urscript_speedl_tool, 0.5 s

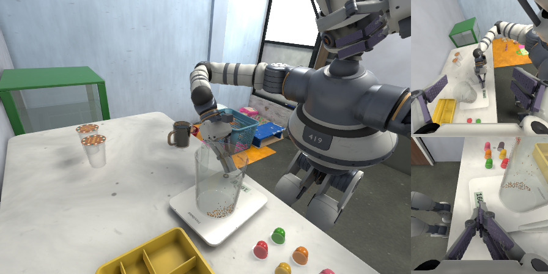R 100 361 510, 42 71 -57, -81 1 -58, 0. L 246 9 463, -66 53 53, 73 30 62, 120. Camera 416, 3 47 88, 100 -7 0

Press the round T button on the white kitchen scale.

speedl(in_tool([-0.014, 0.001, 0.013, 0.00, 0.00, 0.00]), a=5) # right
rq_move(255) # right
speedl(in_tool([0.000, 0.000, 0.000, 0.00, 0.00, 0.00]), a=5) # left
rq_move(0) # left
